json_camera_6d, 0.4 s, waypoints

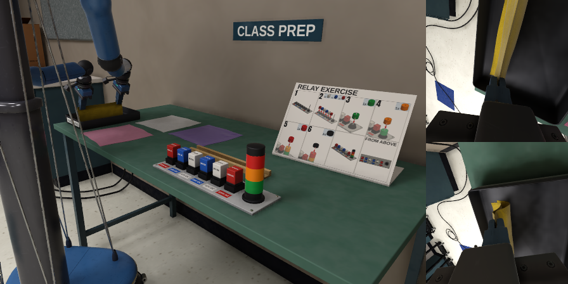R -526 -227 1771, -30 76 58, 63 62 -48, 2. L -675 -182 1635, -30 76 58, 62 61 -49, 2. Base. Camera 436, 1 -95 -31
{"right": {"position": [-0.526, -0.227, 1.771], "rotation": [0.720, -0.216, 0.660, 0.625, 0.616, -0.480], "gripper": 0.002}, "left": {"position": [-0.675, -0.182, 1.635], "rotation": [0.722, -0.213, 0.658, 0.623, 0.613, -0.485], "gripper": 0.002}, "base": [0.000, 0.000, 0.000]}

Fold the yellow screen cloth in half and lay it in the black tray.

{"right": {"position": [-0.522, -0.220, 1.769], "rotation": [0.720, -0.217, 0.659, 0.623, 0.619, -0.478], "gripper": 0.001}, "left": {"position": [-0.671, -0.175, 1.633], "rotation": [0.724, -0.212, 0.657, 0.621, 0.615, -0.486], "gripper": 0.000}, "base": [0.000, 0.000, 0.000]}
